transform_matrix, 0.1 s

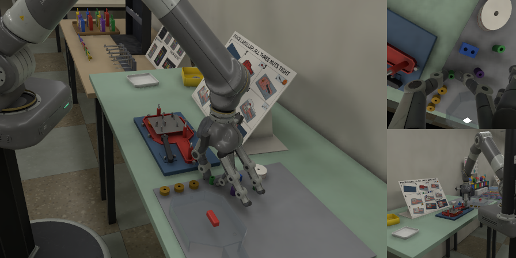R 624 -47 889, 0 0 -100, 83 -56 0, 12, tips 0 -19 176, 30 125 157, 0 16 178, -30 123 158. Base. Camera 608 -770 1450, -6 86 -51, 99 12 9
matrix: 0.555 0.832 0.001 0.624 0.832 -0.555 0.000 -0.047 0.000 0.000 -1.000 0.889; gripper: 0.012; thumb: 0.000 -0.019 0.176; index: 0.030 0.125 0.157; middle: 0.000 0.016 0.178; ring: -0.030 0.123 0.158
base: 0.000 0.000 0.000

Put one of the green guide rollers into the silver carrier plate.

gripper: 0.000; thumb: 0.000 -0.013 0.173; index: 0.030 0.121 0.161; middle: 0.000 0.004 0.173; ring: -0.030 0.120 0.161
